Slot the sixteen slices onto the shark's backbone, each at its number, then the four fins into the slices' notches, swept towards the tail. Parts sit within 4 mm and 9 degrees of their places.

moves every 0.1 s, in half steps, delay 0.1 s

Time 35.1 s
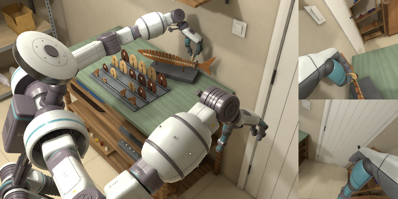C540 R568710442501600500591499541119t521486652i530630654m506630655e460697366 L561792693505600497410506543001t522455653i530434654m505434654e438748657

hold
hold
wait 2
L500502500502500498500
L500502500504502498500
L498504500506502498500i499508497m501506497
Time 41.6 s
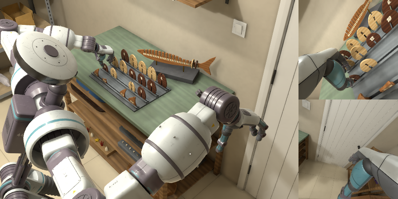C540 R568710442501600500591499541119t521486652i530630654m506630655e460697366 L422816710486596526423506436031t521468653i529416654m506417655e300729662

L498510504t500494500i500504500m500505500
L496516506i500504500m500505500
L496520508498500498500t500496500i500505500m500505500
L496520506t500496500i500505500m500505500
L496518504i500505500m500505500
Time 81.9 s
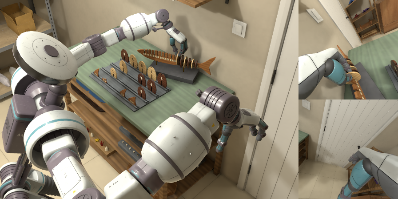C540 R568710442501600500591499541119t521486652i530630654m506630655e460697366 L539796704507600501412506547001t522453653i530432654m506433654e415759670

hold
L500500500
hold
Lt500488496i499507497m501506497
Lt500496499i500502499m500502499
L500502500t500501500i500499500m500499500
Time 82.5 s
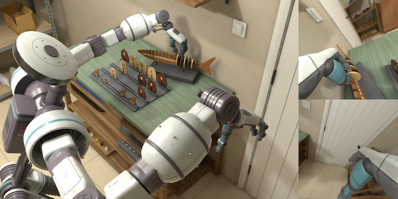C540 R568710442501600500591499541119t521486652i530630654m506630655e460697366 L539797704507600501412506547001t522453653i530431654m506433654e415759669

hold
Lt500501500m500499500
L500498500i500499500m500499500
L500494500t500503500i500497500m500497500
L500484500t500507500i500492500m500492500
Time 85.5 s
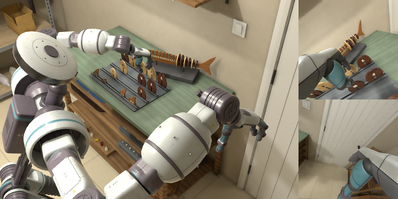C540 R568710442501600500591499541119t521486652i530630654m506630655e460697366 L484804674505600504423507436031t521468653i530416654m506416655e348754680

L484516492
L496516496
L500510500
hold
hold
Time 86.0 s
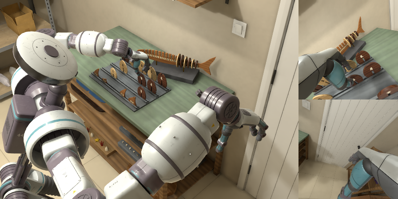C540 R568710442501600500591499541119t521486652i530630654m506630655e460697366 L481808673505600504424506435031t521468653i530416654m506416655e345754679

hold
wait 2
L500504500t500497500i500501500m500502500
L500510500t500494500i500504500m500505500
L500516500m500505500
L500520502t500495500i500504500m500505500
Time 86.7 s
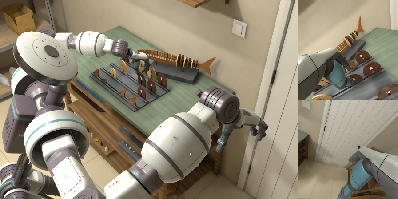C540 R568710442501600500591499541119t521486652i530630654m506630655e460697366 L481809673505600504424506435025t521464653i530418654m506419655e345754679

L500520502500498500500t500495500i500504500m500505500
L500518500t500495500i500504500m500505500
L500514500t500495500i500504500m500505500
L500508500t500495500i500504500m500505500
Lt500495500i500504500m500505500
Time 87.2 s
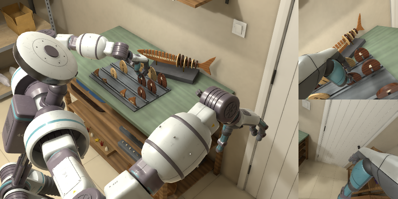C540 R568710442501600500591499541119t521486652i530630654m506630655e460697366 L481814673504600504425506434011t522457654i530424654m506427655e345755679

Lt500495500i500505500m500506500
Lt500495500i500505500m500506500
Lt500500499i500505500m500500499
Li500505500
Lt500494498i500501499m500504498
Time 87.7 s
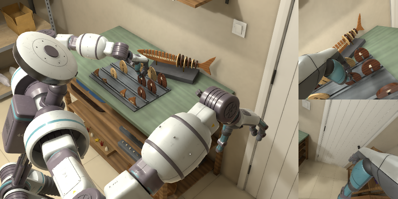C540 R568710442501600500591499541119t521486652i530630654m506630655e460697366 L481813673504600504425506435004t522455654i530431655m506430655e345755679

Lt501487497i499504498m500507499
L500496500t502481495i499507497m501508498
L500486500t502480494i499510496m501508497
L502476500
L502462504498502500500
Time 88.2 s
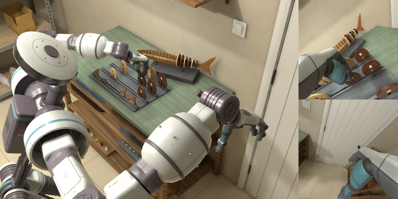C540 R568710442501600500591499541119t521486652i530630654m506630655e460697366 L481812673505600504425506435001t522452654i529431654m506431656e345755679

L506450508498506500500m500509496
L514432516500516500500
L526420522500526500500e508482502
L534420524500532500500e516482504
L540426522500536500500
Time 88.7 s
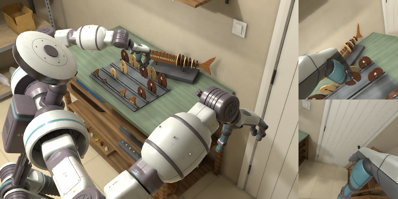C540 R568710442501600500591499541119t521486652i530630654m506630655e460697366 L485795677505600503416506446000t522452654i529430654m505432655e345752680

L542440522500536500500
L546444524500536500500
L546454526500536500500t501483494i500511496
L550462526498538500500
L552466530498538498500
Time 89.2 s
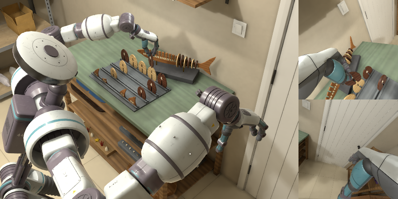C540 R568710442501600500591499541119t521486652i530630654m506630655e460697366 L497781683505600501403505476000t522452654i529431654m505432655e355751681

L554472532500536498500
L554478534500536500500
L556482534500536500500e580504496
L560486538502536498500e588500494
L564490542502536498500e598502488
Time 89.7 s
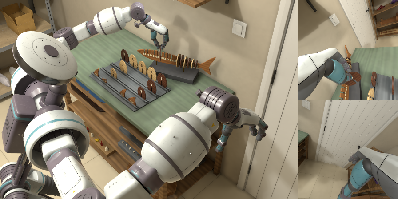C540 R568710442501600500591499541119t521486652i530630654m506630655e460697366 L511774691506600498401506510000t522452654i529431654m505432655e373754681

L568496544502536500500e612500482
L570498546502534500500e618490476
L564504542502528500500
L556508538502520500500t500483494m501509495
L542512530502512500500
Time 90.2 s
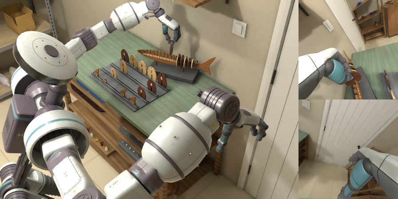C540 R568710442501600500591499541119t521486652i530630654m506630655e460697366 L528774702506600497408507538000t522452654i529431654m505432655e401752676

L528514522502506500500
L512514512
L502514506
L498510502
L500504500
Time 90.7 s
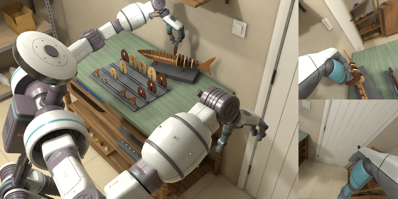C540 R568710442501600500591499541119t521486652i530630654m506630655e460697366 L533777706506600497410507542000t522452654i529431654m505433655e413751672

hold
hold
hold
hold
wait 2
L500500500500502502500t499483494
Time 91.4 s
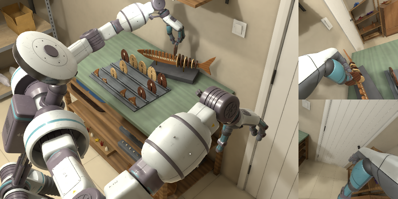C540 R568710442501600500591499541119t521486652i530630654m506630655e460697366 L534778706506600497410507542000t522452654i529431654m505433655e413751672

L500500500500506502500
L500500500500506500500
L500502500500506500500
L498502500500506502500
L498502500500506502500
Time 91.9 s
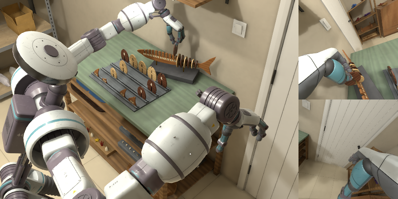C540 R568710442501600500591499541119t521486652i530630654m506630655e460697366 L533778706505600497411506546000t522452654i529431654m505433655e415751671

L498502500500506502500
L500502500500506500500
L500500500500506500500
L500502500500506502500
L500510500
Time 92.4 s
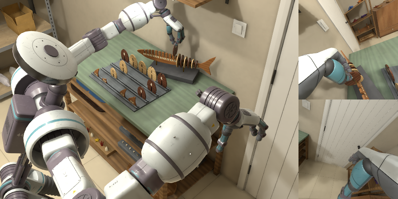C540 R568710442501600500591499541119t521486652i530630654m506630655e460697366 L533778706504600497414505551000t522452654i529431654m505433655e417750670

L500520500502502500500
L498528502502502500500
L498532502
L500532500t498483494
L500526500
